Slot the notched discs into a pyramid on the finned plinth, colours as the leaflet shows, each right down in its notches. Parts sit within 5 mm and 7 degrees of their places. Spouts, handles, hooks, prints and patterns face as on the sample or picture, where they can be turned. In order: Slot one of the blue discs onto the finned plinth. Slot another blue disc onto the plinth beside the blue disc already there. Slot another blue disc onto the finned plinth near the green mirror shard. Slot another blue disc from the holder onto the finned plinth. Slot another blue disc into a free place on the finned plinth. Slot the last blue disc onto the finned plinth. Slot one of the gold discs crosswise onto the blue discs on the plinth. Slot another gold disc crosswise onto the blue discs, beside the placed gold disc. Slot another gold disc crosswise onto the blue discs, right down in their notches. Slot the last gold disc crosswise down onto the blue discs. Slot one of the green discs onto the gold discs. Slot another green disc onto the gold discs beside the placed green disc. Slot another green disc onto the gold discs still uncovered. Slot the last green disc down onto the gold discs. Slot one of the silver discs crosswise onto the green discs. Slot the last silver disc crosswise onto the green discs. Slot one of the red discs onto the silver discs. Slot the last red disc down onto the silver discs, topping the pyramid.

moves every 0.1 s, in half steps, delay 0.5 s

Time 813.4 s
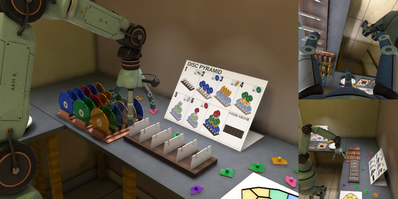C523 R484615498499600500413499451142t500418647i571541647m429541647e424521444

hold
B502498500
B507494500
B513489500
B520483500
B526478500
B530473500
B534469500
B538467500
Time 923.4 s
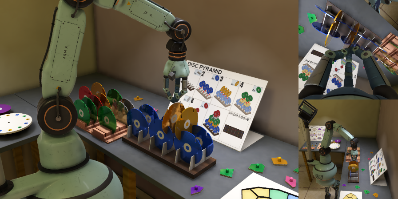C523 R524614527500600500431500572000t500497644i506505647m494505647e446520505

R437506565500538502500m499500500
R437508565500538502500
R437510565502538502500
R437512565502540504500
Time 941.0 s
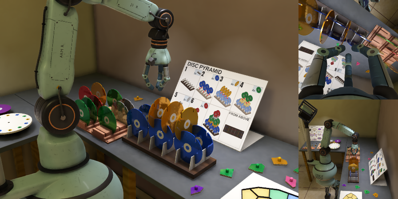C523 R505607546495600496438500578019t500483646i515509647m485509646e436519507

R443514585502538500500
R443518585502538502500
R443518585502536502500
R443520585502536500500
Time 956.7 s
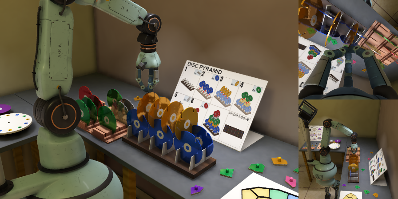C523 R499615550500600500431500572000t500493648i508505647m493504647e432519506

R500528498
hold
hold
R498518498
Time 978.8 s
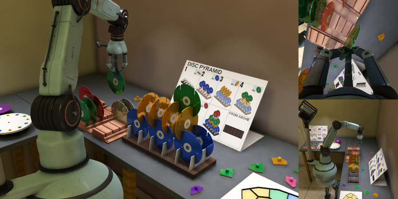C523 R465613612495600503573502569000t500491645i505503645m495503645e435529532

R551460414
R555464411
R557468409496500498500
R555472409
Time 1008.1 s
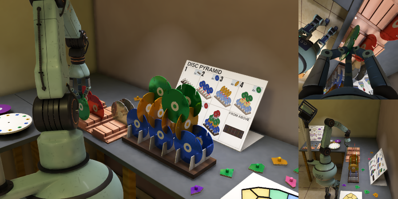C523 R426631586499600498573502568000t500491645i506504645m495504645e421522516

R578440449
R582442449
R584446447
R584448447
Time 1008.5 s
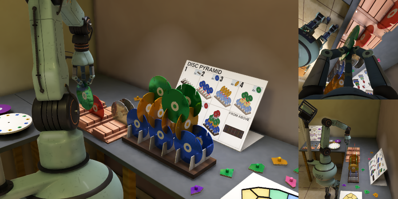C523 R437617579499600498573502568000t500491645i506504645m495504645e421518504

R586450447
R588454445498498500500
R590456444
R590458444
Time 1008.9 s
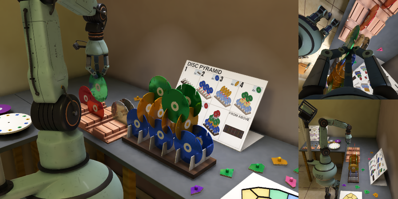C523 R454604568499600499573502568000t500491645i506504645m495504645e419517494

R590460442
R590464442
R586472447
R578480451
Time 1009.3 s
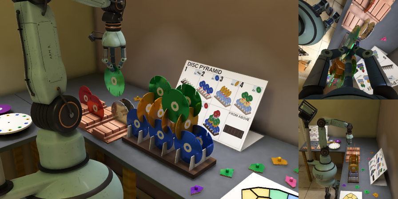C523 R470595557498600499572503569000t500491645i506504645m495504645e416517493

R565490461
R548502472
R527514484
R511520493
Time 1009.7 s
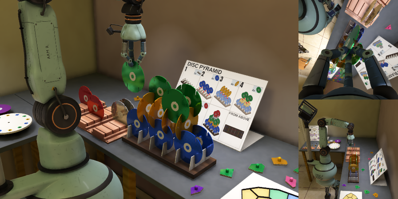C523 R489587545498600499572502569000t500491645i506504645m495504645e419517497

R502518498
R500510500
R500504500
R500502500
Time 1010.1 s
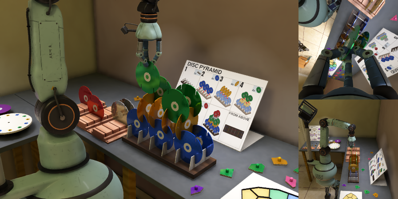C523 R500587539498600499572502569000t500491645i506504645m495504645e424517500

hold
hold
hold
R500510502502500502500
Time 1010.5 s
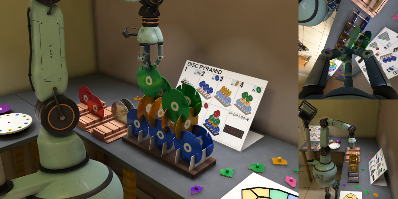C523 R500589539499600498572502569000t500491645i506504645m495504645e425517500

R498520504502502504500
R498526502
R500528502502502502500
R500524500
R500520500t500515491i482489487m519488486
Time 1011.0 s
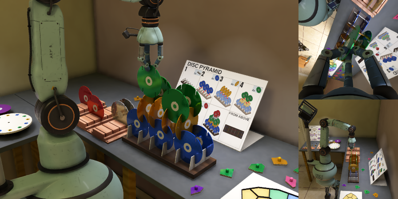C523 R500590539498600499572502569000t500491645i506504645m495504645e425517500

R500516500t500505497i493496496m507496496
R500518500t500499500i501500500m499501500
R502520500
R502520500
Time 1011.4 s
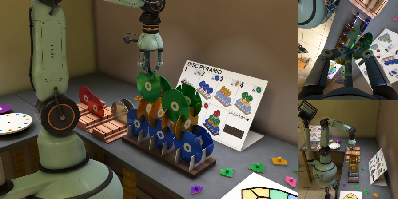C523 R500596539496600500573502568000t500491645i505504645m495504645e426518501

R500528500500500498500
R498540500
R498552500
R500558500500500498500t500498501i498498501m498500501
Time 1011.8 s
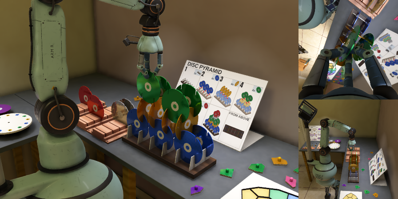C523 R500598539496600500573503568003t500489646i507505645m493505646e426518501

R500550500t500502499i498498499m503497498
R498534500t500511494i488492492m514491491
R500520500t500519489i479487483m523486482
R500510500t500520488i478486481m524486480
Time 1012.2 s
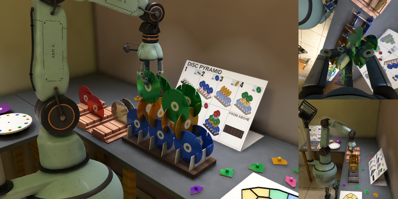C523 R500608539497600500573502568003t500489646i507505645m493505646e428518502

R500508500i478487482
Rt500518489
Rm523487482
hold
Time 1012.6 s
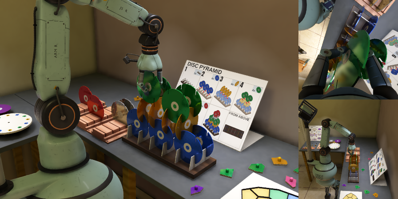C523 R500614539498600500573502568000t500490645i505503644m495504645e430518503

hold
R502512500498500498500
R502518500
R502526500
R502534500i479487483
R500532500m523486481
R500534500
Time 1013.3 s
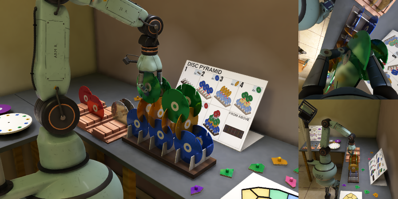C523 R500614539499600499573501568000t500491644i505503644m495503644e430518503

R502536500
R502530502
R500530502t500516491
hold
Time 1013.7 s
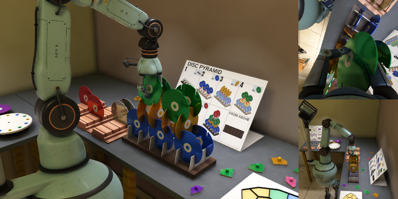C523 R500618539499600499573502568000t500492643i505505644m495505645e431518504

hold
R500524502504498496500
R498524502507498489500
R498524500507498487500
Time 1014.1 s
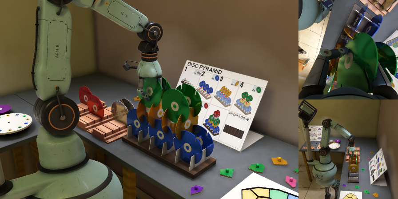C523 R500620539499600499573502568000t500492643i505505644m495504644e432518505

R498520500507498487500
R498520500505500490500
R498522500505500492500
R500522500
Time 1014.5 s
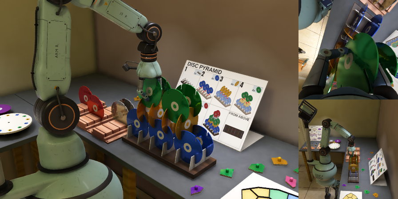C523 R500621539503600501573497568000t500492643i505504644m495504644e430518503

R500520500
hold
hold
hold
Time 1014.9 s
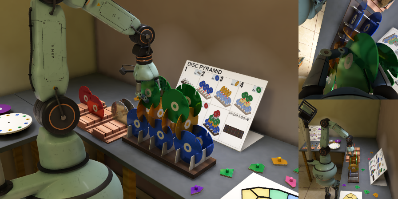C523 R499622539511599505572488568000t500492643i505505644m495505644e425518501

R502522500
R502528500
R502530500
R502534500
R502536500
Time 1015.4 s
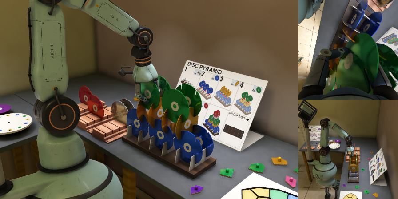C523 R499623539511599506572488568000t500492643i505505644m495505644e425518501

R502534500
R504536500
hold
hold
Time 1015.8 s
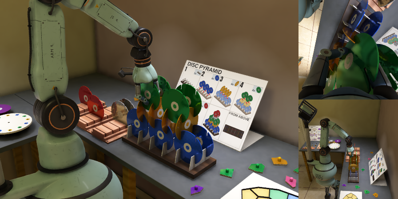C523 R499624539512599506572487568000t500492643i505505644m496505645e426518501

R504526500t500508496i489492492m512492492
R502516500t500501500i499500500m501500500
R502508500t500499500i501500500m499500500
R504500502
R504492502498500504500i500499499
R502480502498500504500
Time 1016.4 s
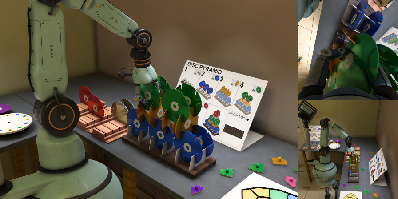C523 R499624539513599506572487568000t500492643i505505644m495505645e426518501

R502460500497502508500
R502440500495504510500t500503499i497499499m502499499
R502426500493504513500t500504499i498499499
R500418500493502513500t500496502i502499501m499499500
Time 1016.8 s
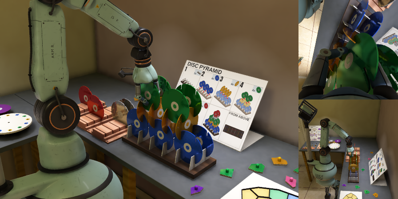C523 R499623539511599506572488568002t500490644i506506645m495506646e426518501

R500420500497502508500t500502499i493494496m508493495
R500432500t500510495i484489489m516488488
R500454500t500518490i477485481m524485481
R500476500i477488482
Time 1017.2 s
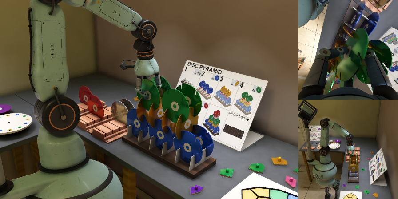C523 R499613539505600502574495568003t500490644i507506645m493506646e425518500

R500494500t500515491i477488482m523488482
R500504500t500499503i500501503m500501503
R500512500
R500518500t500500502i498500502m502500502
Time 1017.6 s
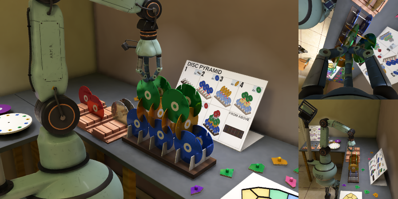C523 R499597539500600501574499567000t500491644i506502644m495502644e424517499

R500522500t500504501
R502522498t500505500
R500500500t500505497i491495495m509495495
Rt500505496i491494494m509494494
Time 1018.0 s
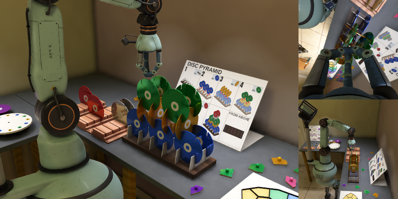C523 R499596539500600500574500567000t500491645i506503646m494502646e424517499

Rt500506496i489493494m511493494
Rt500506497m511495494
Rt500508497i488494493m512494493
Ri487493492m513493492
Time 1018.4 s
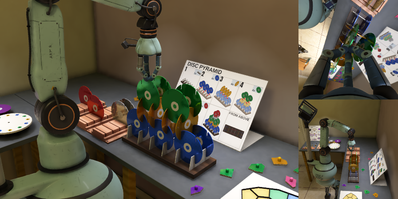C523 R499599539500600500574500567000t500492647i507505648m494504648e424517500

R500506500t500509496i486493491m514492491
R500514500t500510495i485492490m515492490
R502520498i484491489m516491489
R504524498t500511494i483490489m517490489
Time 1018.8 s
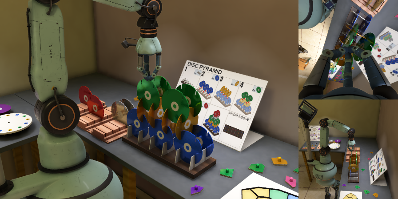C523 R499598539500600500574500567000t500493646i506502647m494503648e424517500

R504528498t500511494i482490488m518489488
R504528498t500512494i481489487m519489487
R504530496t500512494i480488486m520488486
Rt500512494i479487485m521487485
Rt500513493i479486484m522486484
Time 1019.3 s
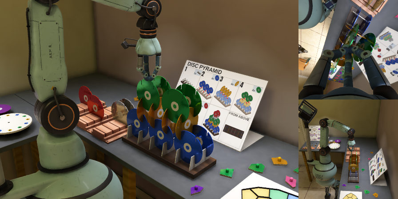C523 R499599539500600501574499567000t500494645i505503647m494503648e424517500

Ri478486483m523485483
Rt500514492i477485482m524485482
R504530498i476485481m524484481
Rt500515492i475484480m526483480
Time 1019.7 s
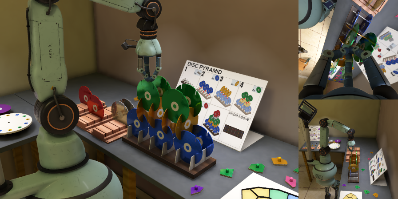C523 R499600538501600501574499567000t500497643i505504647m495505648e424517500

R506532498t500515492i474483479m527482478
R506536496t500515491i473483478m528482477
R508538495t500516491i472482477m529481476
R508538495t500516491i471481475m529480475
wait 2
R506526496
R506514496
R506502498i471481475
